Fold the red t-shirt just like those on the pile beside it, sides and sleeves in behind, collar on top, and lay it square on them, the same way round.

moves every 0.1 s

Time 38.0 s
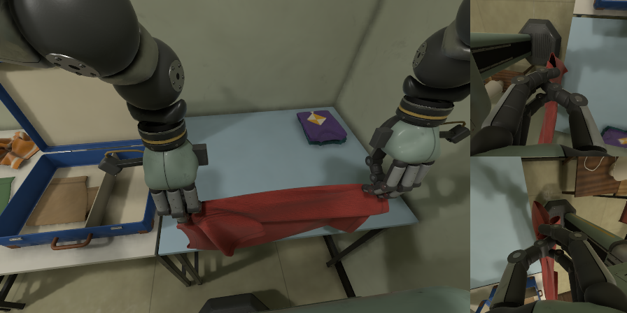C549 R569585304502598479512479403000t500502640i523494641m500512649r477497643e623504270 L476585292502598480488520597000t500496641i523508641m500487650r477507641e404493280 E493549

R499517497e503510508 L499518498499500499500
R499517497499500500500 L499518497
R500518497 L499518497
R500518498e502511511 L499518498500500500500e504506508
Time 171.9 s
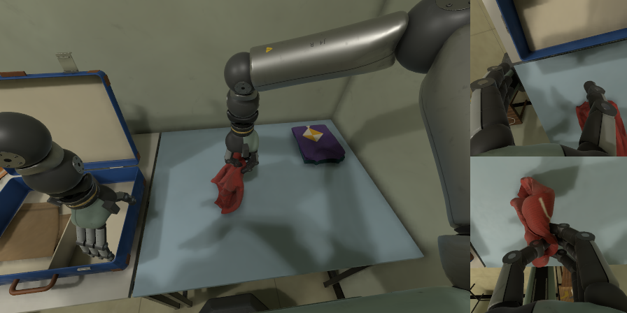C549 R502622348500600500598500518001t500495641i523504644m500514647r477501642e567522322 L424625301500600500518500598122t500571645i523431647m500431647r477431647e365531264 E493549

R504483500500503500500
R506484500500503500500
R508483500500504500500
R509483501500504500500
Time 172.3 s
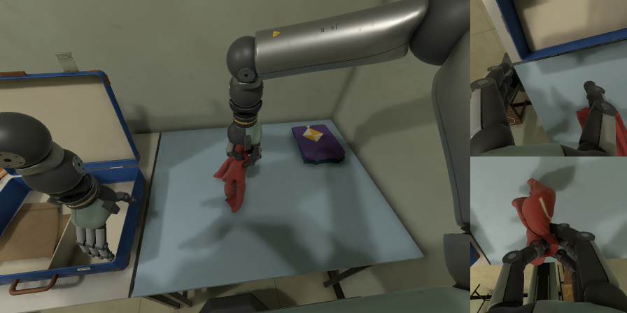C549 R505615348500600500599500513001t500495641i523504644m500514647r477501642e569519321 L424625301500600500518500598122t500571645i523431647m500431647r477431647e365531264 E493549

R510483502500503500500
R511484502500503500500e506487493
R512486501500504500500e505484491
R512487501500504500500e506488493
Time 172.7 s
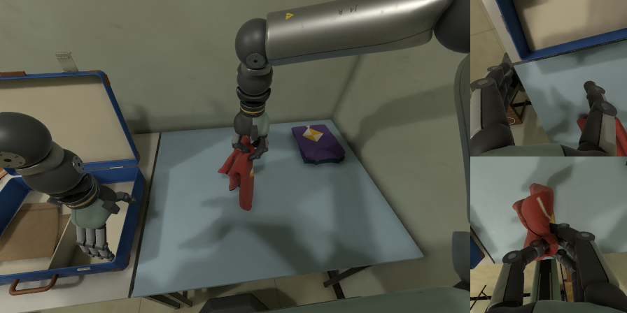C549 R509608350501600500600499507001t500495641i523504644m500514647r477501642e572513317 L424625301500600500518500598122t500571645i523431647m500431647r477431647e364531264 E493549

R512489502500504500500e507494495
R512493502500504500500e507497497
R512494502500505500500
R511495502500507500500
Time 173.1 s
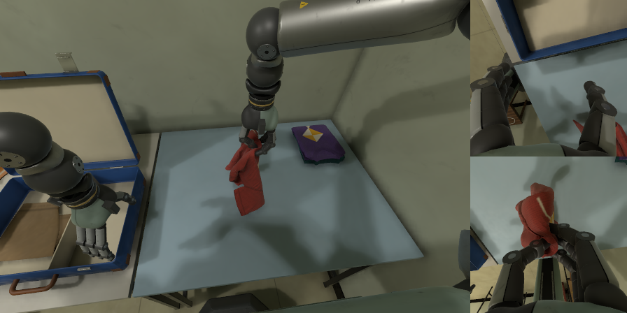C549 R514605351500600500600500500001t500495641i523504644m500514647r477501642e576511315 L424625301500600500518500598122t500571645i523431647m500431647r477431647e364531264 E493549

R511497502500509500500
R511497501500509500500
R512496501500509500500
R512496502501509500500
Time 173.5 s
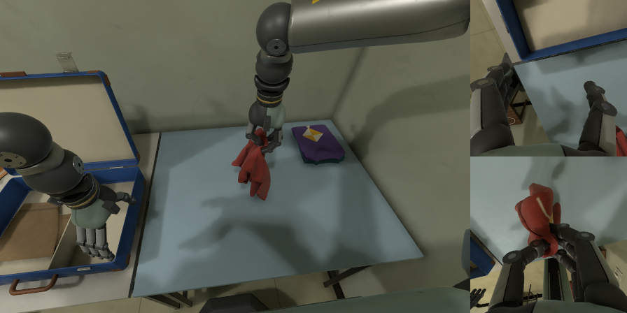C549 R518604352500600499599500487001t500495641i523504644m500514647r477501642e580512315 L424625301500600500518500598122t500571645i523431647m500431647r477431647e364531264 E493549

R512497502501509500500
R512498502500509500500
R512497502500509500500e504496496
R512497502500509500500e503493495
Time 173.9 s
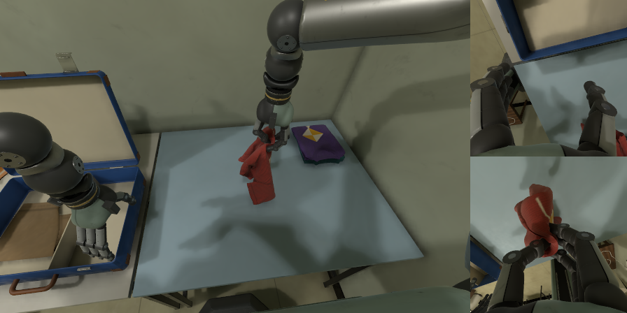C549 R523603354500600500596500473001t500495641i523504644m500514647r477501642e583511313 L424625301500600500518500598122t500571645i523431647m500431647r477431647e364531264 E493549

R512497502500509500500t500514492e504495496
R512498502500509500500e505499497
R512498502500508500500
R512498502500508500500
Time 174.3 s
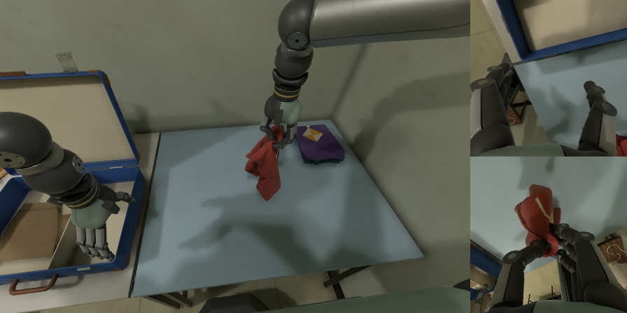C549 R528602355500600500592500460000t500496641i523504644m500514647r477501642e586510311 L424625301500600500518500598122t500571645i523431647m500431647r477431647e364531264 E493549

R512498502501508500500
R513498502501508500500
R512498502500508500500
R512499502500508500500
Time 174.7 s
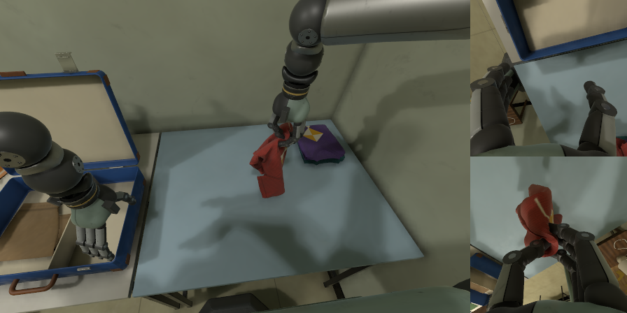C549 R533601357500600500586500449000t500496641i523504644m500514647r477501642e590511310 L424625301500600500518500598122t500571645i523431647m500431647r477431647e364531264 E493549

R512499502500507500500
R511499502500506500500
R511498502500507500500
R511499501500507500500
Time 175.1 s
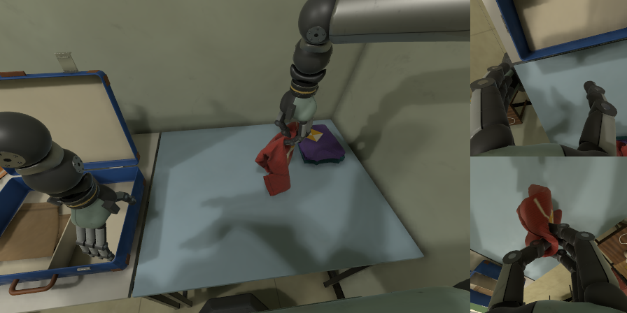C549 R538601358500600500580500440000t500496641i523504644m500514647r477501642e592512309 L424625301500600500518500598122t500571645i523431647m500431647r477431647e364531264 E493549

R510499501500506500500
R510499502500506500500
R510499502500506500500
R509499501500505500500
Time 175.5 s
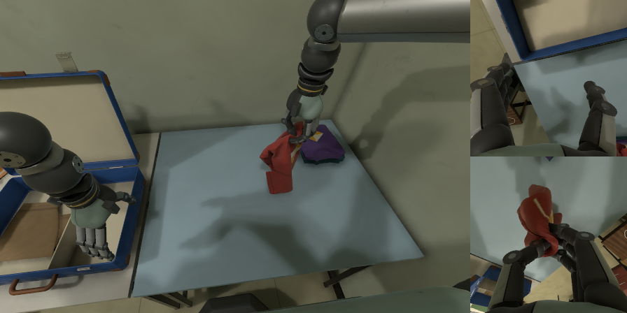C549 R543601359500600500574500433000t500496641i523504644m500514647r477501642e595512308 L424625301500600500518500598122t500571645i523431647m500431647r477431647e364531264 E493549

R508499501501505500500
R505499500
hold
hold
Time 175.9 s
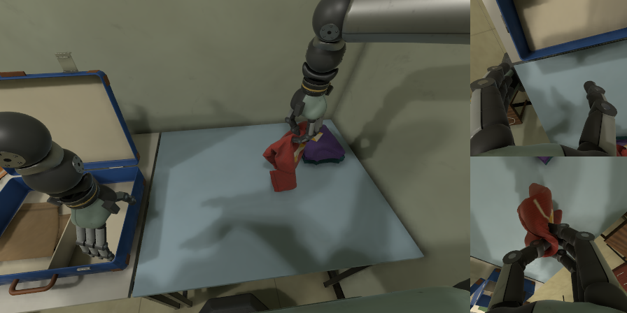C549 R545601360500600500571500430000t500496641i523504644m500514647r477501642e596513308 L424625301500600500518500598122t500571645i523431647m500431647r477431647e364531264 E493549

hold
hold
hold
R500499499
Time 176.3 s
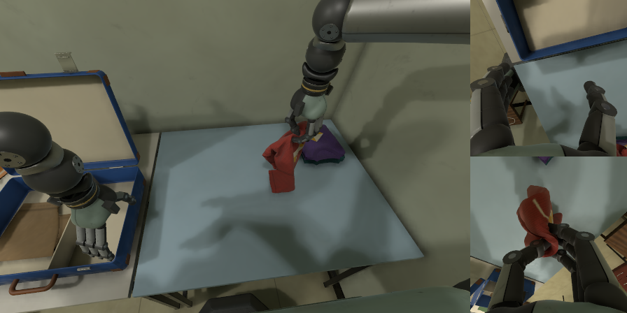C549 R545601360500600500571500430000t500496641i523504644m500514647r477501642e596513308 L424625301500600500518500598122t500571645i523431647m500431647r477431647e364531264 E493549

hold
hold
hold
hold
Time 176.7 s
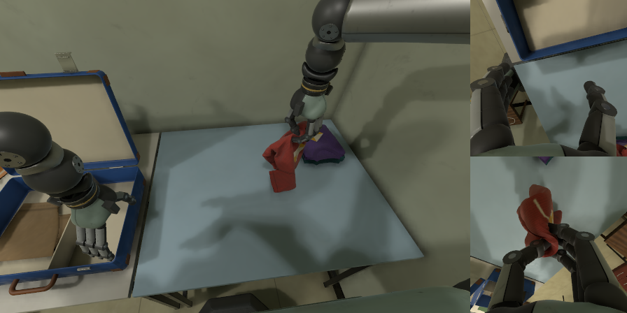C549 R545601360500600500571500430000t500496641i523504644m500514647r477501642e596513308 L424625301500600500518500598122t500571645i523431647m500431647r477431647e364531264 E493549

hold
hold
hold
hold
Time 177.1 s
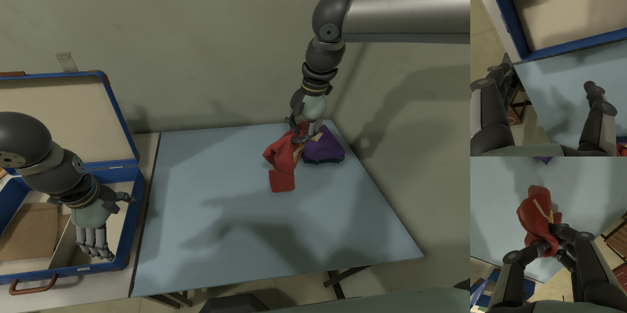C549 R545601360500600500571500430000t500496641i523504644m500514647r477501642e596513308 L424625301500600500518500598122t500571645i523431647m500431647r477431647e364531264 E493549

hold
hold
hold
hold
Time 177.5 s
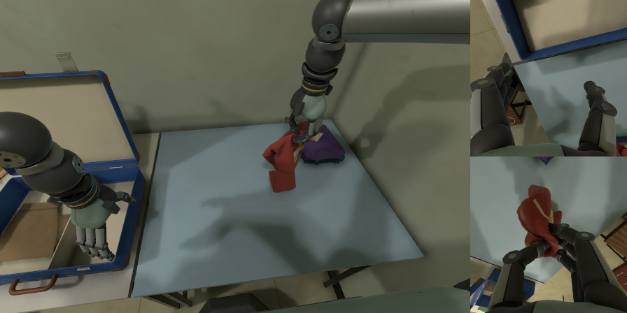C549 R545601360500600500571500430000t500496641i523504644m500514647r477501642e596513308 L424625301500600500518500598122t500571645i523431647m500431647r477431647e364531264 E493549

hold
hold
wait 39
R498496501500501500500
R497493503501503500500
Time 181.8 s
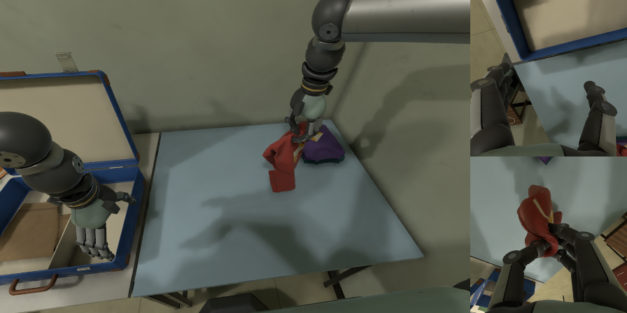C549 R544601360500600500571500430000t500496641i523504644m500514647r477501642e596513308 L424625301500600500518500598122t500571645i523431647m500431647r477431647e364531264 E493549

R496492504501504500500
R495492504502504501500
R495492505502504501500
R495491505502504500500
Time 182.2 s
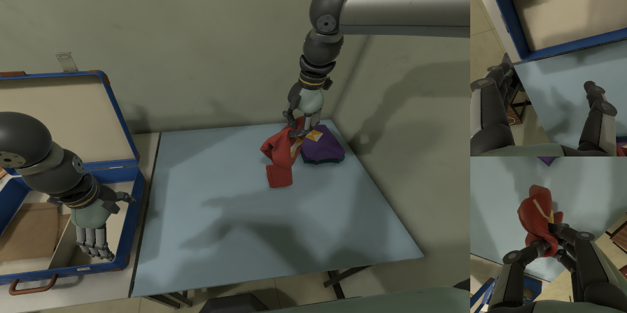C549 R542598363499600503566502425000t500496641i523504644m500514647r477501642e594512308 L424625301500600500518500598122t500571645i523431647m500431647r477431647e364531264 E493549

R494491506502504500500e489492501
R494491506502504500500e488490500
R493491507502505501500e489492501
R493492507502505501500e489494502
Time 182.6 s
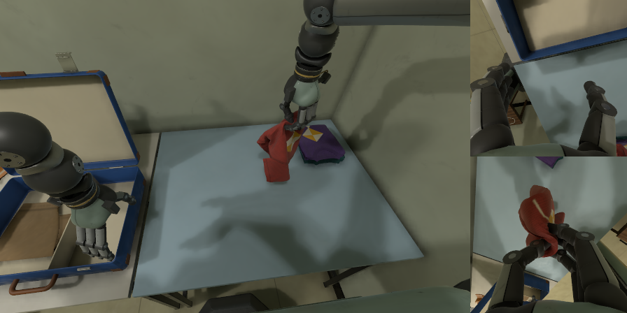C549 R539594366499600505561504421000t500496641i523504644m500514647r477501642e590508308 L424625301500600500518500598122t500571645i523431647m500431647r477431647e364531264 E493549

R492493508502505501500e488496503
R491494508502505500500
R491495508503505500500
R490495509503505501500
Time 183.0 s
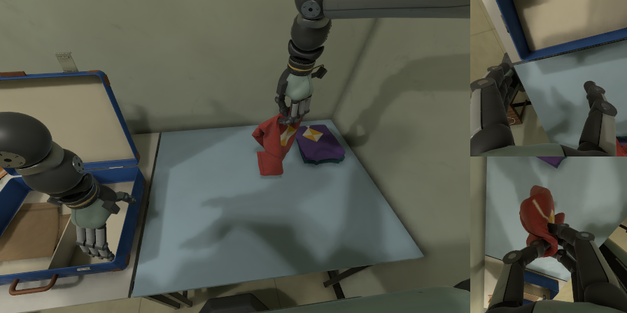C549 R535592370499600508555507417000t500496641i523504644m500514647r477501642e586507309 L424625301500600500518500598122t500571645i523431647m500431647r477431647e364531264 E493549

R490497509503506501500
R490499509503506501500
R490500510503506502500
R489499511503506502500
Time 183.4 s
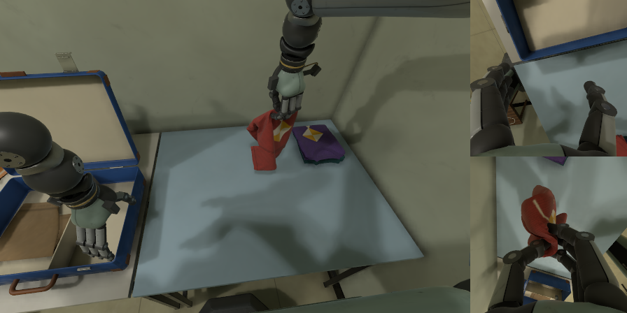C549 R530591375498599512547512413000t500496641i523503644m500514647r477501642e582508311 L424625301500600500518500598122t500571645i523431647m500431647r477431647e364531264 E493549

R488499510504505502500
R488499510504505502500
R488499510503506502500
R487499510503506501500
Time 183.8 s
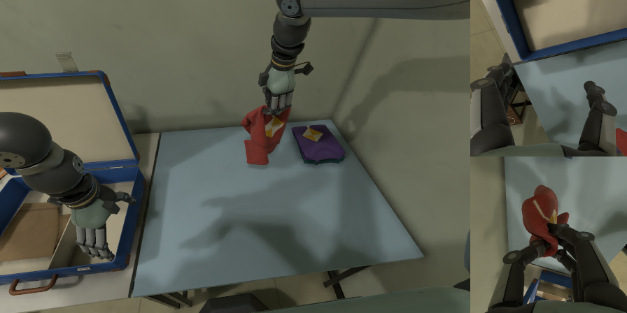C549 R525591380497598517539517410000t500496641i523503644m500514647r477501642e578509314 L424625301500600500518500598122t500571645i523431647m500431647r477431647e364531264 E493549

R487500511504506501500
R486500511504505502500
R487499511503505502500
R487499511503506502500
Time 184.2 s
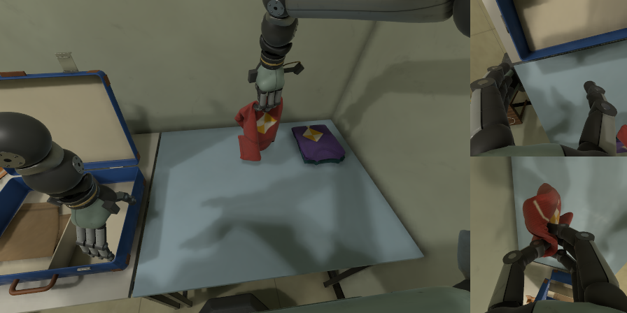C549 R518591385496598522531522407000t500496641i523503644m500514647r477501642e572510316 L424625301500600500518500598122t500571645i523431647m500431647r477431647e364531264 E493549

R487500510503505502500
R487500510503505501500
R487499510503505501500
R487500510503505501500
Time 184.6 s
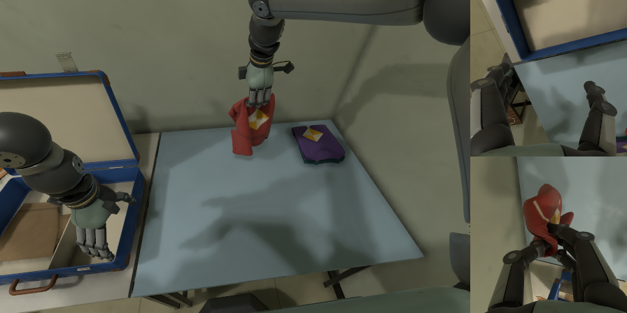C549 R512592390496597526523526406000t500496641i523503644m500514647r477501642e566512318 L424625301500600500518500598122t500571645i523431647m500431647r477431647e364531264 E493549

R488500510503504502500
R488500509503504502500
R489499509503504501500
R488500508503504501500
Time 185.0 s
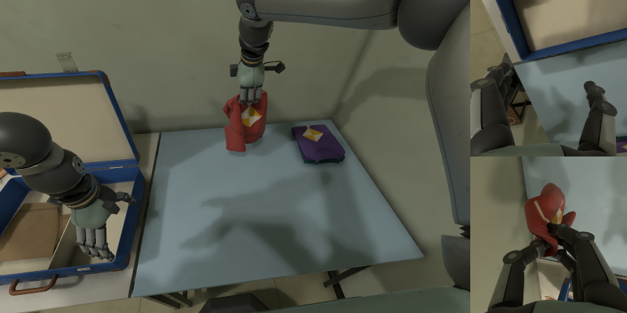C549 R506592395496595530516530406000t500496641i523503644m500514647r477501642e560514319 L424625301500600500518500598122t500571645i523431647m500431647r477431647e364531264 E493549

R489500507502504501500
R491500506502503501500
R496499504
hold
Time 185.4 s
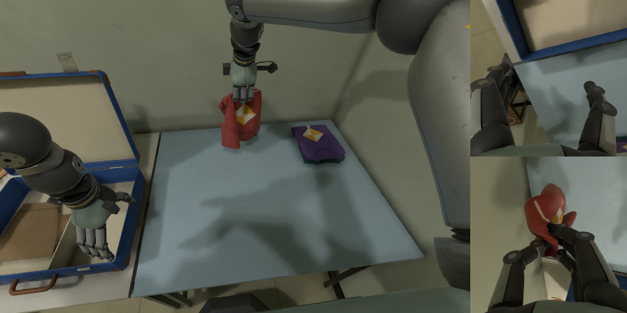C549 R502593398496595532512532406000t500496641i523503644m500514647r477501642e555516320 L424625301500600500518500598122t500571645i523431647m500431647r477431647e365531264 E493549

hold
hold
hold
hold
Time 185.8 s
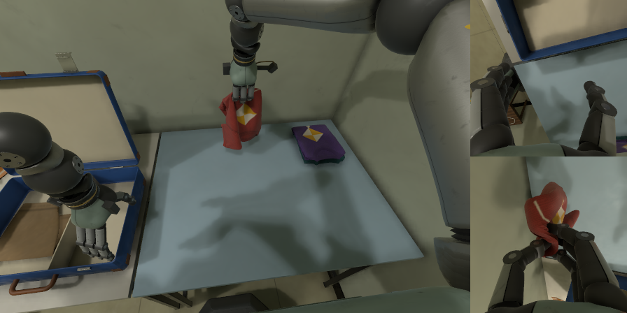C549 R502592398496595532512533406000t500496641i523503644m500514647r477501642e555516320 L424625301500600500518500598122t500571645i523431647m500431647r477431647e364531264 E493549

hold
R503499499
hold
hold
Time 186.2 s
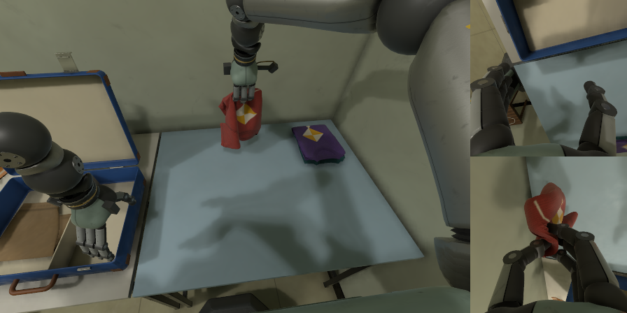C549 R502592398496595532512533406000t500496641i523503644m500514647r477501642e556516320 L424625301500600500518500598122t500571645i523431647m500431647r477431647e365531264 E493549

R501499498
hold
hold
hold
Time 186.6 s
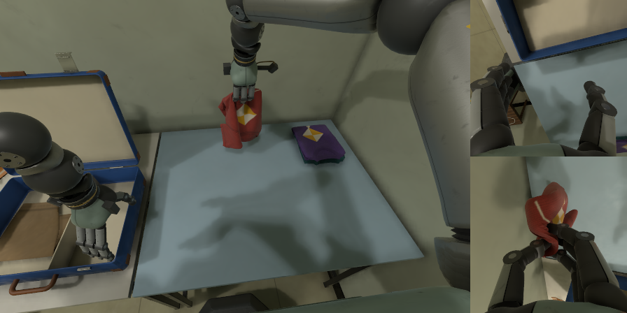C549 R502593398496595532512533406000t500496641i523503644m500514647r477501642e556515320 L424625301500600500518500598122t500571645i523431647m500431647r477431647e365531264 E493549

hold
hold
hold
hold
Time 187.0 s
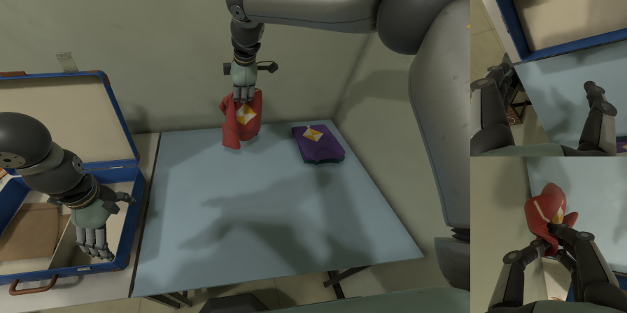C549 R502592398496595532512533406000t500496641i523503644m500514647r477501642e556515320 L424625301500600500518500598122t500571645i523431647m500431647r477431647e365531264 E493549

hold
hold
hold
hold
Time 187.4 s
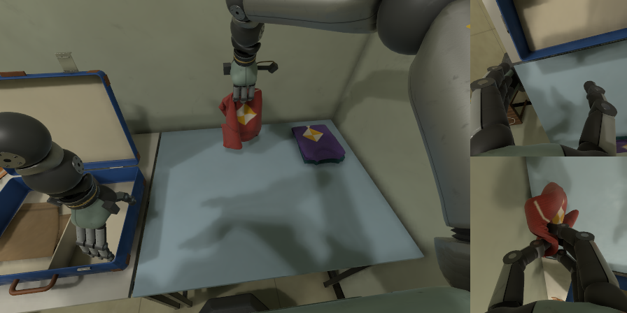C549 R502592398496595532512533406000t500496641i523503644m500514647r477501642e556515320 L424625301500600500518500598122t500571645i523431647m500431647r477431647e365531264 E493549

hold
hold
hold
hold
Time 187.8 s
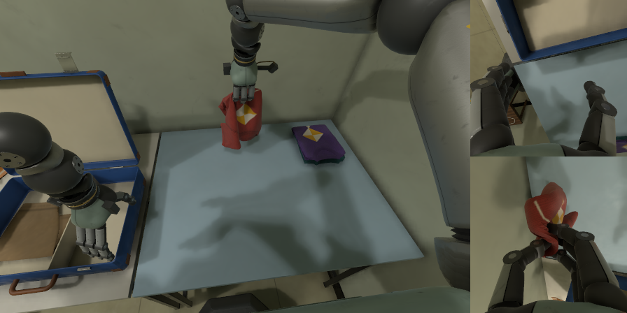C549 R502593398496595532512533406000t500496641i523503644m500514647r477501642e556515320 L424625301500600500518500598122t500571645i523431647m500431647r477431647e365531264 E493549

hold
hold
hold
hold
hold
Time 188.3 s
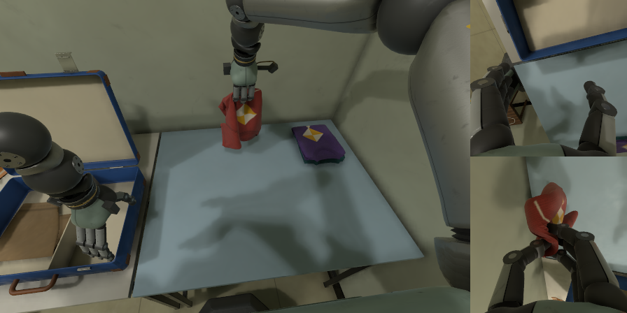C549 R502592398496595532512533406000t500496641i523503644m500514647r477501642e556515320 L424625301500600500518500598122t500571645i523431647m500431647r477431647e365531264 E493549

hold
hold
hold
hold
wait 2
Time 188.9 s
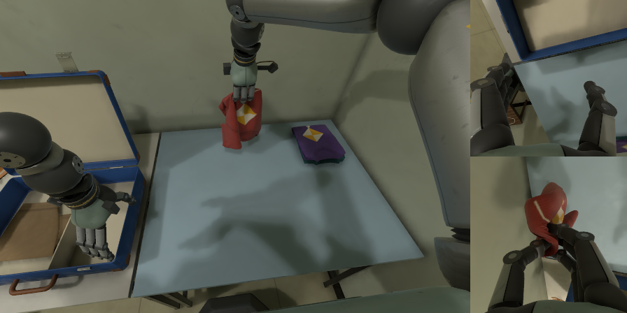C549 R502592398496595532512533406000t500496641i523503644m500514647r477501642e556515320 L424625301500600500518500598122t500571645i523431647m500431647r477431647e365531264 E493549

hold
hold
R504505499
R506512499
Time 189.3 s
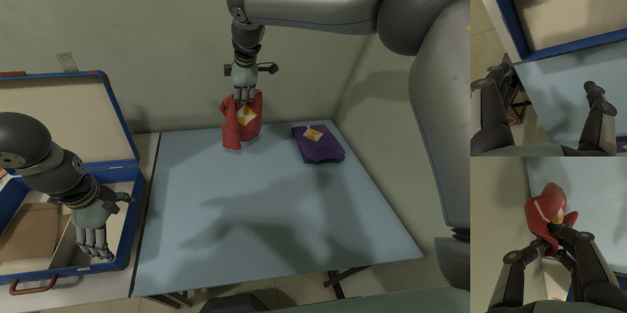C549 R503594398496595532512533406000t500496641i523503644m500514647r477501642e556516320 L424625301500600500518500598122t500571645i523431647m500431647r477431647e365531264 E493549

R508515498
R508516497
R510516497
R511515496
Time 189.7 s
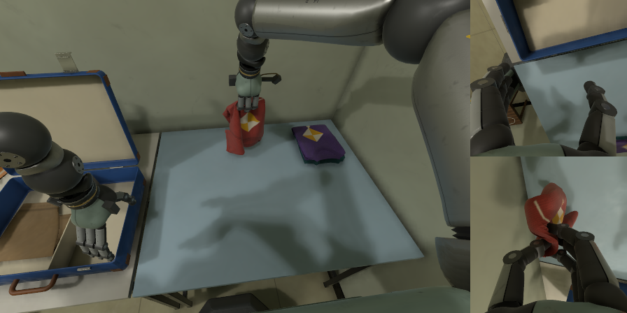C549 R507602398496595532512533406000t500496641i523503644m500514647r477501642e560519321 L424625301500600500518500598122t500571645i523431647m500431647r477431647e365531264 E493549

R514515493
R516515489
R516514487
R514514485
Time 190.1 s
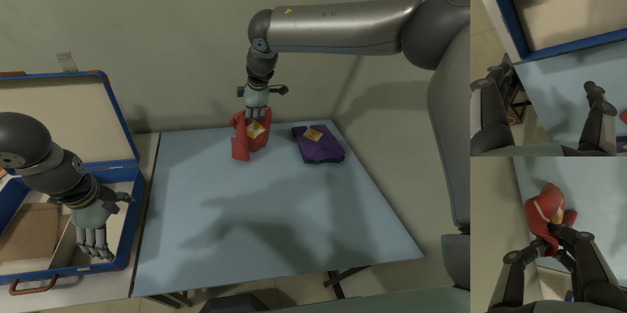C549 R513608394496594533512533406000t500496641i523503644m500514647r477501642e568521322 L424625301500600500518500598122t500571645i523431647m500431647r477431647e364531264 E493549

R511515484
R508515484499500500500
R506514484
R505513484
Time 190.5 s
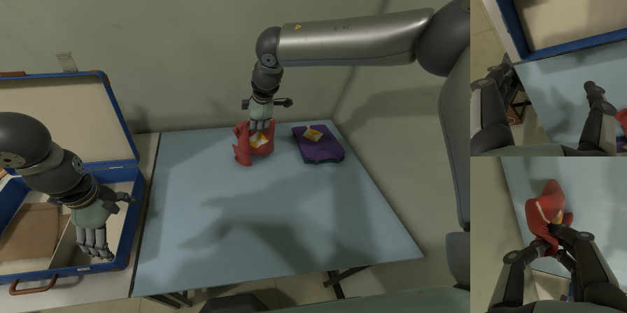C549 R516615387496595532512532406000t500496641i523503644m500514647r477501642e575524321 L424625301500600500518500598122t500571645i523431647m500431647r477431647e364531264 E493549

R504512484
R503511484
R503510486
R503509488
